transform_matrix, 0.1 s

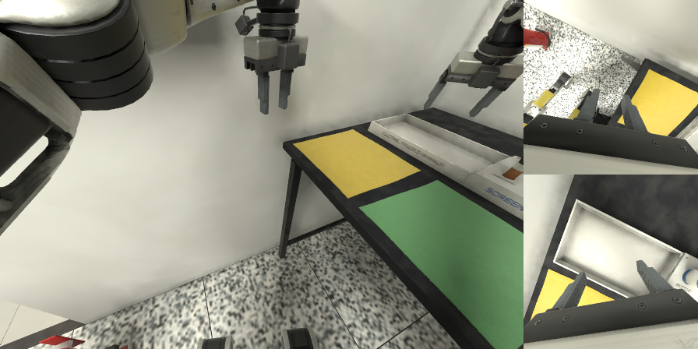R 556 -552 931, 20 -14 -97, -56 -83 0, 89. L 517 -69 968, 0 0 -100, 47 -88 0, 40. Base. Head -5 42. Camera 123 -7 1122, 74 -7 -67, -9 -100 0
right matrix: 0.805 -0.557 0.203 0.556 -0.540 -0.830 -0.137 -0.552 0.245 0.001 -0.969 0.931; gripper: 0.089
left matrix: 0.880 0.475 0.003 0.517 0.475 -0.880 0.000 -0.069 0.003 0.002 -1.000 0.968; gripper: 0.040
base: 0.000 0.000 0.000
head: -0.088 0.734

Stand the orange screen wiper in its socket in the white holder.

right matrix: 0.805 -0.557 0.204 0.555 -0.540 -0.831 -0.136 -0.553 0.245 0.000 -0.969 0.931
left matrix: 0.884 0.468 0.004 0.517 0.468 -0.884 -0.002 -0.070 0.002 0.003 -1.000 0.968
base: 0.000 0.000 -0.011
